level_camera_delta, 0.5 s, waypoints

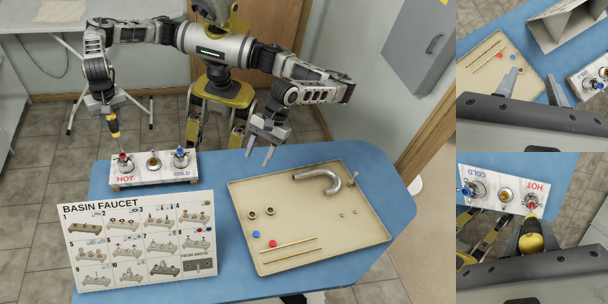R -333 756 738, 0 100 -1, -84 -1 -54, 31. L 122 744 608, -28 88 -39, -81 0 58, 50. Base. Camera 1040, 4 76 64, 100 -5 0

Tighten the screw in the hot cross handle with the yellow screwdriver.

R502504500500619499490 L500500499 B500500500
